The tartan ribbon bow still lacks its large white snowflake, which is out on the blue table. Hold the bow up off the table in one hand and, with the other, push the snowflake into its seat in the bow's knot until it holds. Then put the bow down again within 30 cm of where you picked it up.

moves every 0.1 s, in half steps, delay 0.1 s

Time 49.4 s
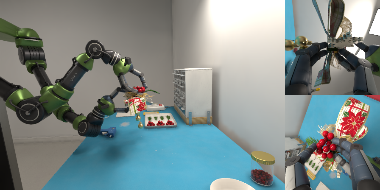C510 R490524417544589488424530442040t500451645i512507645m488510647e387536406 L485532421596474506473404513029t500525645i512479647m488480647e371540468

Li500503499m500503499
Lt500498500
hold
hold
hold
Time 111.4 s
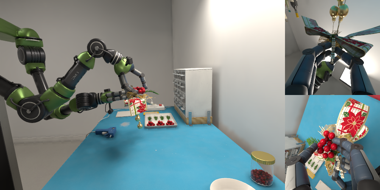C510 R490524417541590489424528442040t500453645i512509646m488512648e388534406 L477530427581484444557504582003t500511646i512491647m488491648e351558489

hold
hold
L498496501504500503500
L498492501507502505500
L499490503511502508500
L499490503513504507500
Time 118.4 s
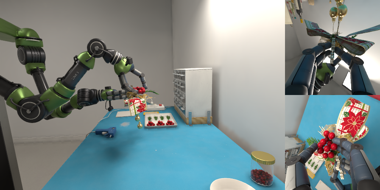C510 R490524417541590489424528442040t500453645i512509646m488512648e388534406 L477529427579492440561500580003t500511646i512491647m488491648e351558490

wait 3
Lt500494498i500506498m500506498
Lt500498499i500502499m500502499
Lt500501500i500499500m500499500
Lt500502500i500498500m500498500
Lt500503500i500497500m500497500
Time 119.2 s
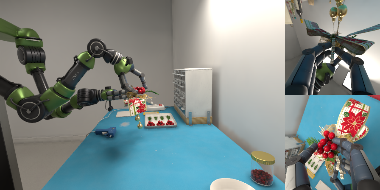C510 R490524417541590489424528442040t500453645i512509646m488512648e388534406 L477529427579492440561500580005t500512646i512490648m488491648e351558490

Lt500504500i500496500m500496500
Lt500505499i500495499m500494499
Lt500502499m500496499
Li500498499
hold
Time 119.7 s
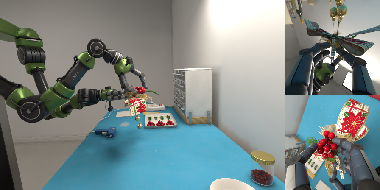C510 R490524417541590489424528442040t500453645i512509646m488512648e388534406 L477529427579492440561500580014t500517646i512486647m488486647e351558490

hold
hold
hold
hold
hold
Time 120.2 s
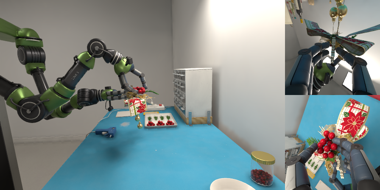C510 R490524417541590489424528442040t500453645i512509646m488512648e388534406 L477529427579492440561500580015t500517645i512485646m488484647e351558490

hold
hold
hold
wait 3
L499502498496498497500
L503504496493496495500
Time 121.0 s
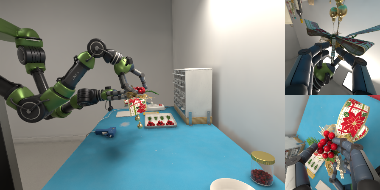C510 R490524417541590489424528442040t500453645i512509646m488512648e388534406 L477529427579492440561500580015t500517645i512485646m488484647e351558490

L504506495490496494500
L504504495489496492500
hold
hold
hold
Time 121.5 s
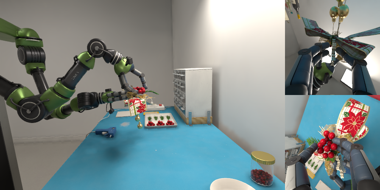C510 R491524417541590489424528442040t500453645i512509646m488512648e388534406 L478530427580485442559503581015t500517645i512485646m488484647e352558489

hold
Lt500499500
hold
Lt500495500i500504500m500506500
hold
Lt500495500i500504500
Lt500495500i500505500m500506499
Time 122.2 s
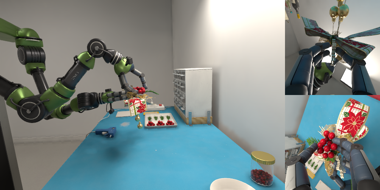C510 R491524417541590489424528442040t500453645i512509646m488512648e388534406 L478530427580485443559503581011t500514645i512486646m488486647e352558489

Lt500495500i500505500m500506499
Lt500501500i500502500m500501500
Lt500495498i500503499m500504499
Lt500491496i500506497m500507497
Lt500490496i500507497m500508497
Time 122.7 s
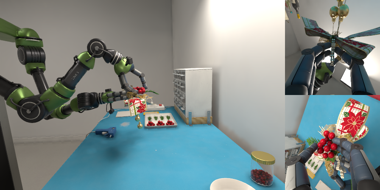C510 R491524417541590489424528442040t500453645i512509646m488512648e388534406 L478530427580485442559503581005t500512646i512490647m488490647e352558489

hold
hold
hold
hold
hold
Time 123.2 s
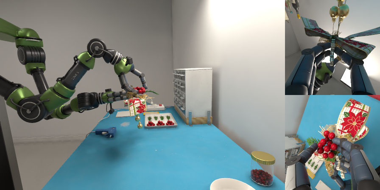C510 R490524417541590489424528442040t500453645i512509646m488512648e388534406 L478530427580485442559503581003t500511645i512490647m488491647e352558489

hold
Lt500489495i500508497m500509496
Lt500483492i500513495m500514494
Lt500478489i500516493m500518492
hold
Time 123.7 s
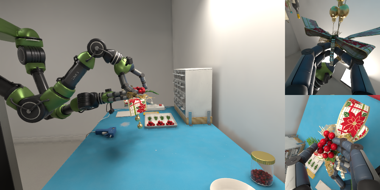C510 R490524417541590489424528442040t500453645i512509646m488512648e388534406 L478530427580485442559503581002t500510645i512490647m488491647e352558489

Lt500479489i500517492m500518491
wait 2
L498498501503500501500
L498496501508502502500
L499494503513502502500
L499492503513502502500
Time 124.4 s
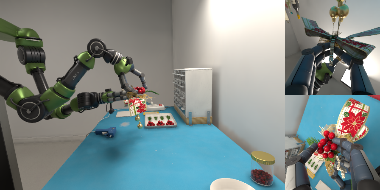C510 R490524417541590489424528442040t500453645i512509646m488512648e388534406 L479530427580486442559502581001t500509645i512490647m488491647e352558489

L499494503510502501500
hold
hold
hold
hold
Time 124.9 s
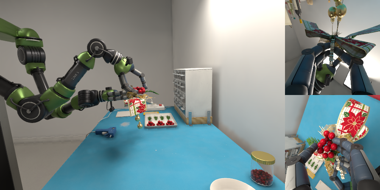C510 R491524417541590489424528442040t500453645i512509646m488512648e388534406 L479529427580490440560498580001t500509645i512490647m488491647e352558489

hold
hold
hold
hold
hold
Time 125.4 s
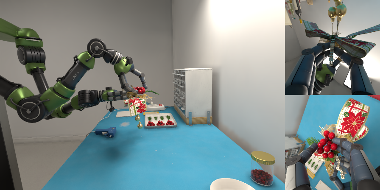C510 R490524417541590489424528442040t500453645i512509646m488512648e388534406 L479529427580490440560498580001t500509645i512490647m488491647e352558489

hold
hold
hold
hold
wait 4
L499496503502504504500
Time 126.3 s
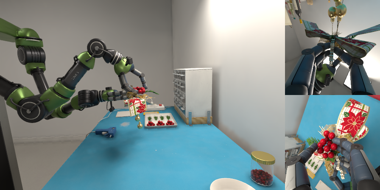C510 R490524417541590489424528442040t500453645i512509646m488512648e388534406 L479529427580490440560498580001t500509645i512490647m488491647e352558489

L501494502504508507500
hold
hold
hold
hold
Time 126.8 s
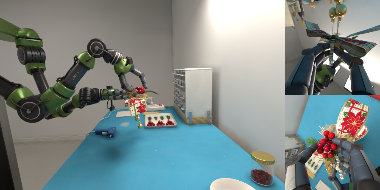C510 R491524417542590489424528442040t500453645i512509646m488512648e388534406 L479529427578494437563498578001t500509645i512490647m488491647e353558490

hold
hold
hold
hold
hold
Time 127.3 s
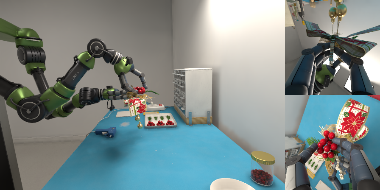C510 R491524417541590489424528442040t500453645i512509646m488512648e388534406 L479529427578494437563498578001t500509645i512490647m488491647e353558490

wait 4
L498500501
hold
L496502502
hold
hold
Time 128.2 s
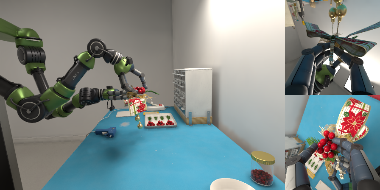C510 R491524417541590489424528442040t500453645i512509646m488512648e388534406 L479529427578494437563498578001t500509645i512490647m488491647e353558490

L498500501
hold
hold
hold
hold
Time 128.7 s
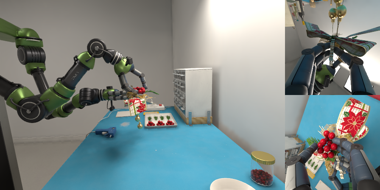C510 R490524417541590489424528442040t500453645i512509646m488512648e388534406 L479529427578494437563498578001t500509645i512490647m488491647e353558490

hold
hold
hold
hold
hold
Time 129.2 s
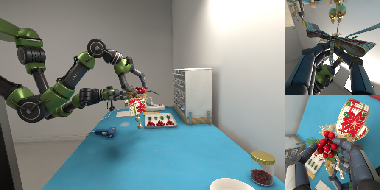C510 R491524417542590489424528442040t500453645i512509646m488512648e388534406 L479529427578494437563498578001t500509645i512490647m488491647e353558490

hold
hold
hold
hold
hold
